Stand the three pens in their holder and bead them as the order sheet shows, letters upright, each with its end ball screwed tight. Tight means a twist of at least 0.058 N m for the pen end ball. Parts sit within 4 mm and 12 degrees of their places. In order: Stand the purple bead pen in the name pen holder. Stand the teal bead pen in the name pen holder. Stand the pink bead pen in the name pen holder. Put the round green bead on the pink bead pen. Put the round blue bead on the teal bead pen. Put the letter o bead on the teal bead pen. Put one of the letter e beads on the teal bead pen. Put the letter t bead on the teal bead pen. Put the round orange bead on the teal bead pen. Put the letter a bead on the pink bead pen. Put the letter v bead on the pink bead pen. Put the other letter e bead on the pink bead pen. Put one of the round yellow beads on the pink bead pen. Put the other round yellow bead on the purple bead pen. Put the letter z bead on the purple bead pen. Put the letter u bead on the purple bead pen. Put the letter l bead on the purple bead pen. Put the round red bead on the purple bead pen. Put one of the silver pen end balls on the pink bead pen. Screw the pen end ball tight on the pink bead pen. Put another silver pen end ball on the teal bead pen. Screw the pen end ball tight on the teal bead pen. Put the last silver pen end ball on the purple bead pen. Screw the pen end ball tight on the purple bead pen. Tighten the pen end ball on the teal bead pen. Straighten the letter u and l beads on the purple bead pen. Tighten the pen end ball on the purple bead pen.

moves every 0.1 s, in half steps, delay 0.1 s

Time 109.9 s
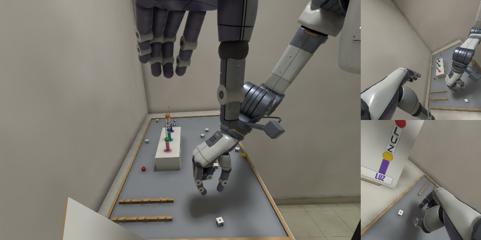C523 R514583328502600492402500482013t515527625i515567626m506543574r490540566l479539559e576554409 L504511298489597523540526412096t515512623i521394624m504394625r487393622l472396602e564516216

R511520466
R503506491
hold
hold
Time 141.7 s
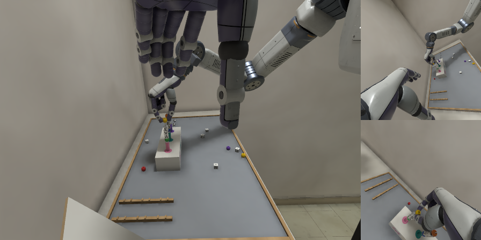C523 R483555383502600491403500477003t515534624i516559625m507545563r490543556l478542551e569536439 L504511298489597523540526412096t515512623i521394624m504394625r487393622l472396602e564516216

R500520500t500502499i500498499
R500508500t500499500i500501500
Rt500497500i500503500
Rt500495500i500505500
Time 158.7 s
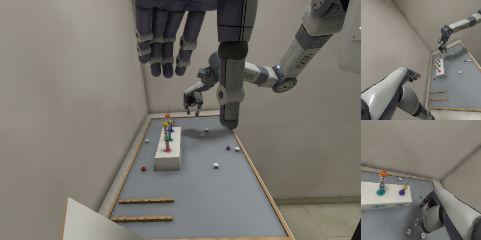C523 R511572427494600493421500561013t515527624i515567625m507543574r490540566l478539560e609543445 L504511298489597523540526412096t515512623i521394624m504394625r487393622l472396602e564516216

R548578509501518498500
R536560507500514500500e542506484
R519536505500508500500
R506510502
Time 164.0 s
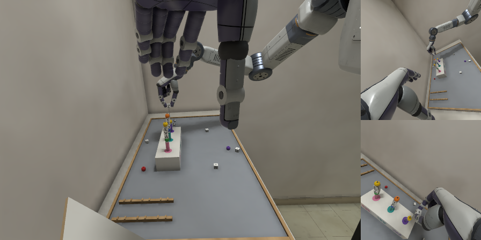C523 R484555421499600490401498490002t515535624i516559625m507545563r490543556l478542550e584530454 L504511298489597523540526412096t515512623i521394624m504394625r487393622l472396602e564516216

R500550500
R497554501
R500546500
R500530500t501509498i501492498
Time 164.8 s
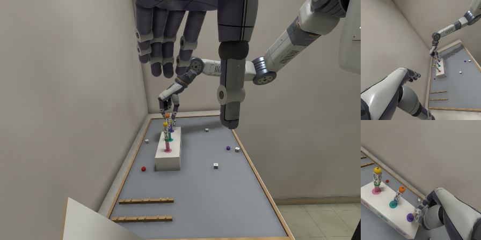C523 R484568421499600490401498490005t515533625i516561625m507545563r490543556l478542550e586534452 L504511298489597523540526412096t515512623i521394624m504394625r487393622l472396602e564516216

Rt500493500i500506500m500499505r500499502l500499503
Rt500495500i500504500m500499504r500498506
Rm499499508r500499504l501498506
Rr500499503l500499503
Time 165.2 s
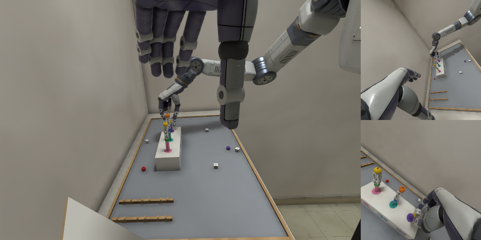C523 R484568421499600490401498490013t515527624i516567626m507544568r490541561l478540554e586534452 L504511298489597523540526412096t515512623i521394624m504394625r487393622l472396602e564516216

Rm500501504r500500502
R500496500m500500502l500500502
R500472500m500500502r500500502
R500442500m500500502r500500502
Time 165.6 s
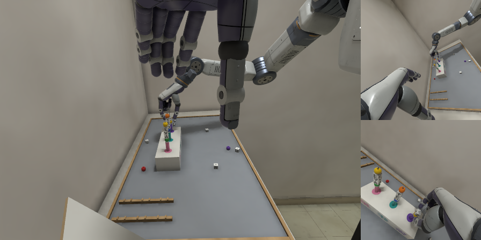C523 R484566421499600490401498490013t515527624i516567626m506543572r490541563l478540557e586533452 L504511298489597523540526412096t515512623i521394624m504394625r487393622l472396602e564516216

R500420500500498500500m500500502r500500502l501500502
R504412500500494500500r500500502
R519438494501486498500
R537476486501474498500r500499501
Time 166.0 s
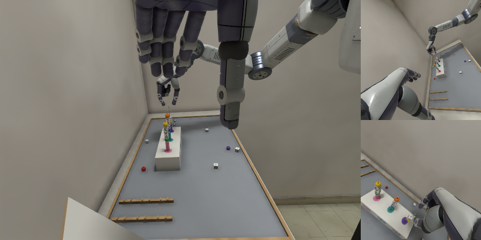C523 R485550420499600491401498485013t515527624i516567626m506543574r490541565l479539559e583527456 L504511298489597523540526412096t515512623i521394624m504394625r487393622l472396602e564516216

R556512480500468500500r500499501
R569534474498466499500
R577546471499464497500
R577550471501464498500
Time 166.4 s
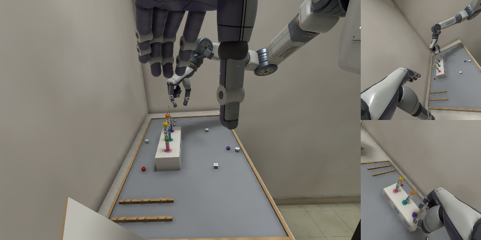C523 R500555415502600491408499461013t515527624i516567626m506543574r490540566l479539559e594525460 L504511298489597523540526412096t515512623i521394624m504394625r487393622l472396602e564516216

R579552470500462500500
R580552468500462500500
R579552470500464500500
R581552470500464500500
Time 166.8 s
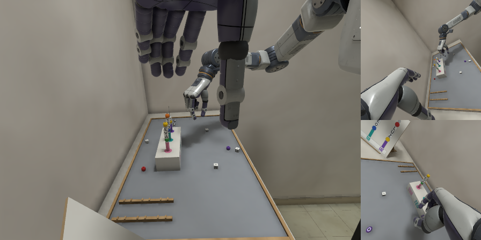C523 R517567408504600493423499437013t515527624i516567626m506543574r490540566l479539559e606522463 L504511298489597523540526412096t515512623i521394624m504394625r487393622l472396602e564516216

R579550470501464498500
R579550470501464498500
R579550470500464500500e534496500
R579550470500464500500
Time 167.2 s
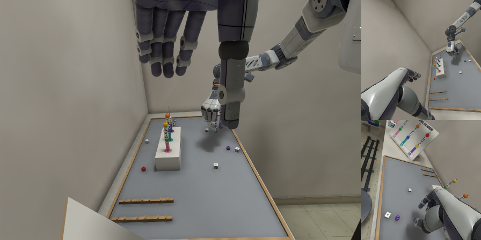C523 R535578402506600495443500418013t515527624i516567626m506543574r490540566l479539559e614520464 L504511298489597523540526412096t515512623i521394624m504394625r487393622l472396602e564516216

R567544474501470498500
R553534479501476498500
R528518489
R510508495498496499500
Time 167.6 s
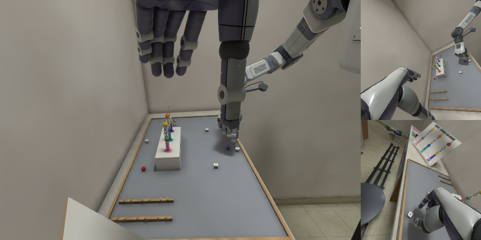C523 R546585397507600497458500409013t515527624i516567626m506543574r490540566l479539559e617520464 L504511298489597523540526412096t515512623i521394624m504394625r487393622l472396602e564516216

hold
hold
R499498502
hold
hold
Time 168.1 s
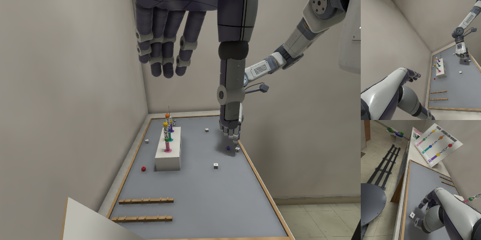C523 R546585397507600496458500409013t515527624i516567626m506543574r490540566l479539559e618520464 L504511298489597523540526412096t515512623i521394624m504394625r487393622l472396602e564516216

hold
R503524499503508499500
R504544500503516499500
R506544500500514500500
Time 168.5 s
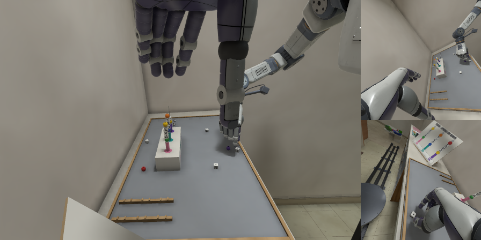C523 R546590397508600497453501412013t515527624i516567626m506543574r490540566l479539559e619522462 L504511298489597523540526412096t515512623i521394624m504394625r487393622l472396602e564516216

R504534500t500505500i500495500
R503520499
R500510500t500505500i500495500
R500504500t500505500i500494500
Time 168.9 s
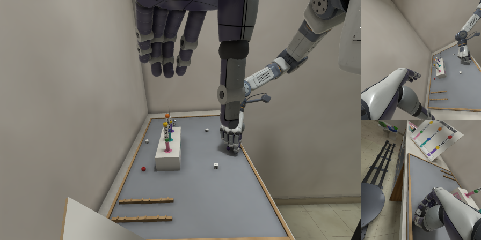C523 R547595397508600496450500413006t515531624i516562626m506543574r490540566l479539559e621524461 L504511298489597523540526412096t515512623i521394624m504394625r487393622l472396602e564516216

R500502500t499504500i500495500
Rt499505500i500494500
Rt500502499i500496499
R499498504t501507498i501492497m500500498r500500498l500500499
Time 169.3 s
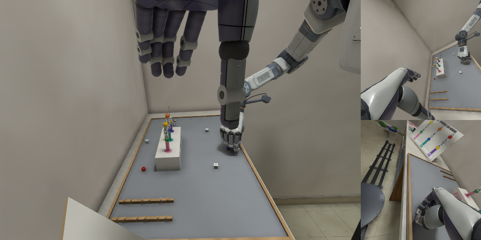C523 R547595397507600496450500413003t515534625i515560627m506543574r490540566l479539559e621525461 L504511298489597523540526412096t515512623i521394624m504394625r487393622l472396602e564516216

R488478508501506498500t502511496i502488495m500500497r500500497l500500497
R474452514500514500500t502512496m500500497
R451440524500524500500t502513496i502489496m500500497r500500497e490490509
R434440533500532500500m500500497r500500497l501501498e486498503
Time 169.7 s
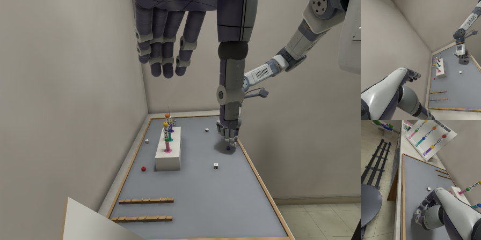C523 R541586400507600495442500419002t515534624i516558625m506544571r490540563l479540556e619522462 L504511298489597523540526412096t515512623i521394624m504394625r487393622l472396602e564516216

R424440538500538500500m500500497l501501498
R423442540500538500500m500500497r500500497l501501498
R423442540500538500500m500500497l500500498
R424442538502538501500m500500497r500501497l500500498
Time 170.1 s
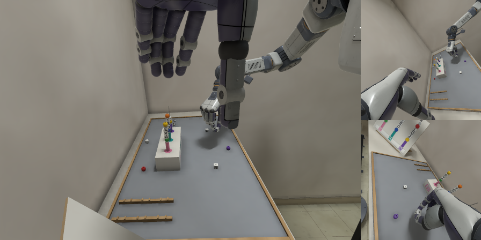C523 R525574409506600493421500438002t515534624i516558625m507544567r491540559l479541554e614523463 L504511298489597523540526412096t515512623i521394624m504394625r487393622l472396602e564516216

R422442537502538501500
R424442538500538500500m500500497l500501498
R422442539500540500500r499501499
R422444537502538501500
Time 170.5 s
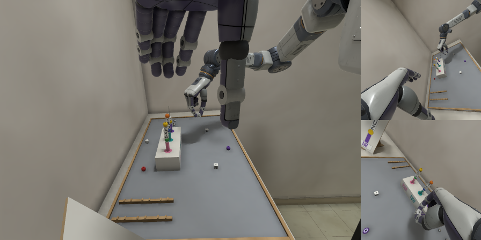C523 R508561417504600492407501464002t515534624i516558625m507544564r490541557l479541552e603524462 L504511298489597523540526412096t515512623i521394624m504394625r487393622l472396602e564516216

R421446535502538501500m500501499r499501499
R422452531500538500500
R426466522499534502500
R433478514501528503500r500502499
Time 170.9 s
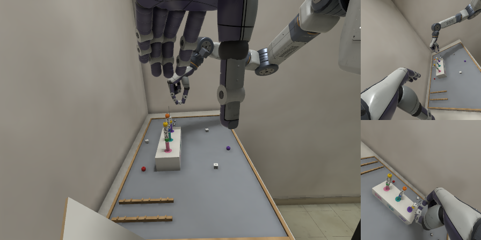C523 R491551424501600491400500490002t515534624i516558625m507545563r490542556l478541551e589526458 L504511298489597523540526412096t515512623i521394624m504394625r487393622l472396602e564516216

R459490506502516501500
hold
hold
hold
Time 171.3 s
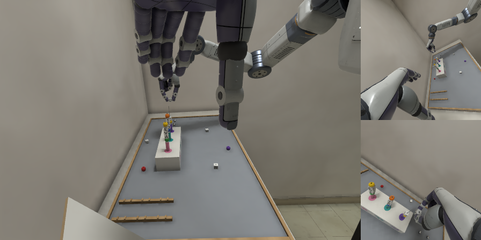C523 R486549424501600492400500498002t515534624i516558625m507545563r490543556l478542551e584527456 L504511298489597523540526412096t515512623i521394624m504394625r487393622l472396602e564516216

hold
hold
hold
hold
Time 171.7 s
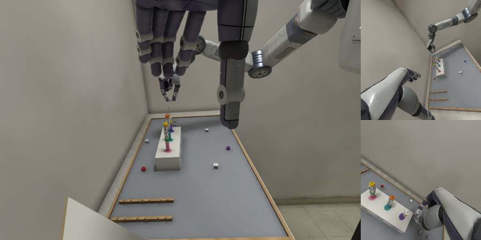C523 R486549424500600492400500497002t515534624i516558625m507545563r490543556l478542551e584527456 L504511298489597523540526412096t515512623i521394624m504394625r487393622l472396602e564516216

R495502490499488502500
R488504481497478503500
R487510483497480503500
R492516488499486502500
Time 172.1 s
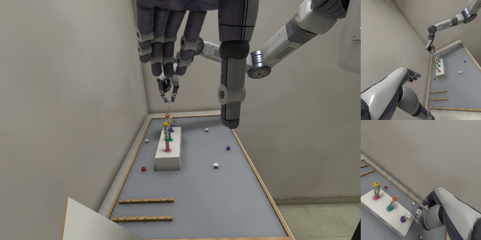C523 R484551421500600490401499486002t515534624i516558625m507545563r490543556l478542551e583527455 L504511298489597523540526412096t515512623i521394624m504394625r487393622l472396602e564516216

R498516495
R501512498
R500510500
R500508500
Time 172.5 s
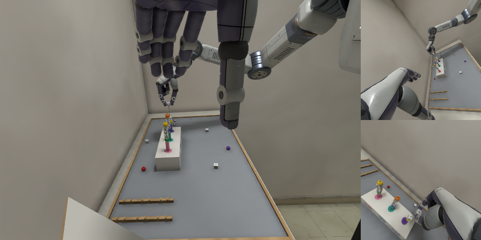C523 R484553421500600490401498483002t515534624i516558625m507545563r490543556l478542551e583528455 L504511298489597523540526412096t515512623i521394624m504394625r487393622l472396602e564516216

R500506500t503513496
hold
hold
hold
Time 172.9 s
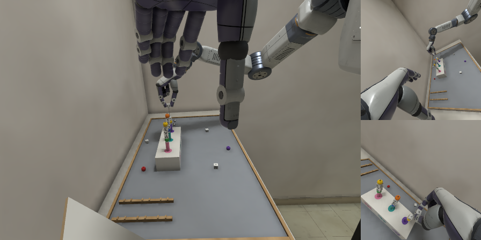C523 R484554421500600490401498483002t516535624i516558625m507545563r490543556l478542551e583529455 L504511298489597523540526412096t515512623i521394624m504394625r487393622l472396602e564516216

R500524500
R500548500
R500550500
R500538500t501509497i501492497
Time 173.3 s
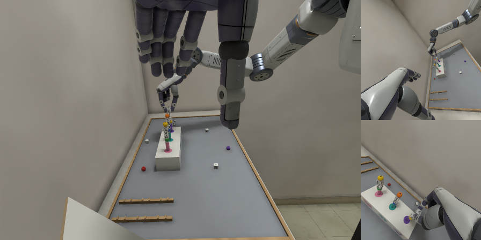C523 R484562421500600490401498483002t516535624i516558625m507545563r490543556l478542551e585531453 L504511298489597523540526412096t515512623i521394624m504394625r487393622l472396602e564516216

R500522500t500503499i500497499
R500510500t500499500i500501500
Rt500497500i500503500
Rt500495500i500505500
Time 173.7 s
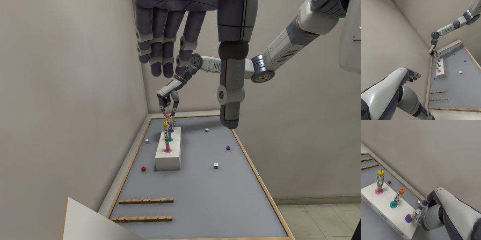C523 R484565421500600490401498483005t516533624i516560625m507545563r490543556l478542551e585532453 L504511298489597523540526412096t515512623i521394624m504394625r487393622l472396602e564516216

Rt499493500i499507500m500498503r500498503l500500503
Rt499495500i499505500m500497505r500499503l500499503
Rt499498500m500500506r500498506l501498506
R500494500m500500504r500499503l500498504
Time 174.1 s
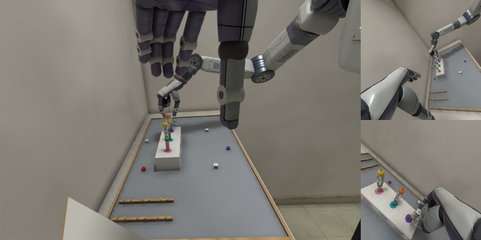C523 R484565421500600490401498483013t515527624i515567625m507542568r490542560l478540555e585532453 L504511298489597523540526412096t515512623i521394624m504394625r487393622l472396602e564516216

R500472500i500499500l500500503
R500446500i500499500m500500502r500500502l500500502
R497428501498504499500m500500502
R493426502499510497500r500500502
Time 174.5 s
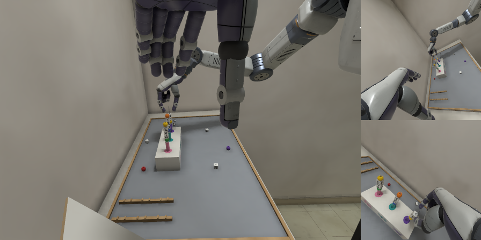C523 R484555421500600490401498485013t515527624i515567625m507543570r490541563l478540558e583529455 L504511298489597523540526412096t515512623i521394624m504394625r487393622l472396602e564516216

R473452503501520498500m499500502r500500502l501500501
R451480505501530496500m499500502r500500502
R438498505500534496500m500500502
R437506504501536496500m500501502r500499501
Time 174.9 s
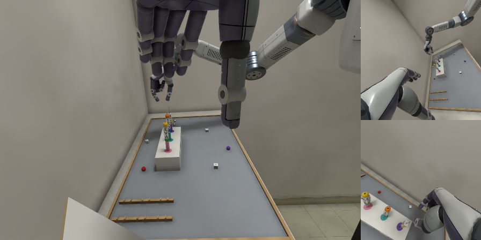C523 R475548422500599490400501504013t515527624i515567625m506543573r490541565l479539559e573528450 L504511298489597523540526412096t515512623i521394624m504394625r487393622l472396602e564516216

R447520504501536498500r500499501
R458530504501536498500
R466540505501536498500
R471546504501536498500
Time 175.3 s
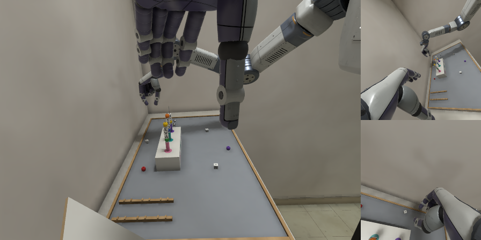C523 R465554423500599490405503531013t515527624i515567625m506543574r490540566l479539559e564531442 L504511298489597523540526412096t515512623i521394624m504394625r487393622l472396602e564516216

R476554502499536497500
R480558501499534497500
R483564500499536497500
R487566501499536497500
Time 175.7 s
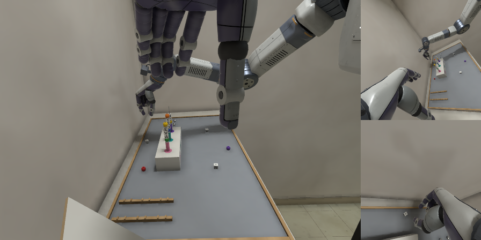C523 R460566423499599489417506555013t515527624i515566625m506543574r490540566l479539559e561535434 L504511298489597523540526412096t515512623i521394624m504394625r487393622l472396602e564516216

R487566501499536497500
R487566501499534497500
R489562500499532497500
R492552499501528498500
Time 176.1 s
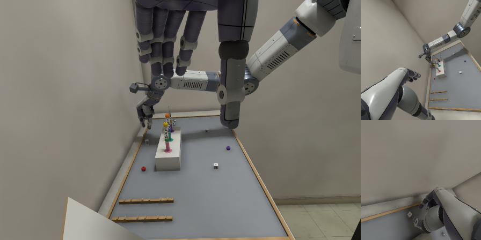C523 R457581424499599487434509574013t515527624i515566625m506543574r490540566l479539559e557537425 L504511298489597523540526412096t515512623i521394624m504394625r487393622l472396602e564516216

R494530500501518498500
R498512499
hold
hold
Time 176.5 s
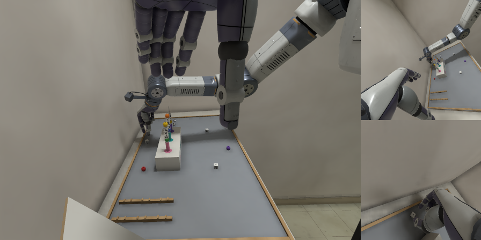C523 R457585424498599488440509580013t515527624i515566625m506543574r490540566l479539559e555538422 L504511298489597523540526412096t515512623i521394624m504394625r487393622l472396602e564516216

hold
hold
R500522500500510500500
R501544498500518500500
R500544496502514501500
